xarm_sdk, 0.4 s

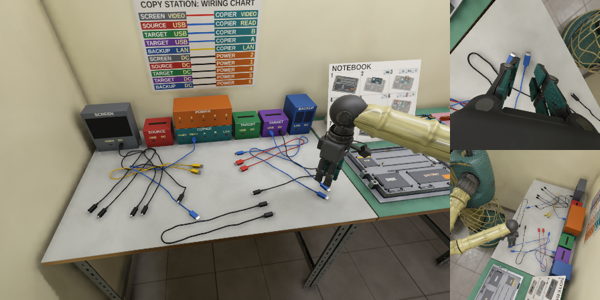R 492 -495 892, -6 -3 -100, -41 91 0, 31. Base. Head -18 40. Camera 131 -28 1412, 73 -24 -64, -31 -95 0
arm.set_servo_cartesian([491.6, -494.5, 892.1, -180.0, -3.7, -155.9])
arm.set_gripper_position(234)
base.move(0.0, 0.0, 0.0)
head.move(-18.3, 40.0)

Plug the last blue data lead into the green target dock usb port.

arm.set_servo_cartesian([498.5, -486.4, 832.5, -180.1, -3.9, -154.4])
base.move(0.1, 0.0, 0.0)
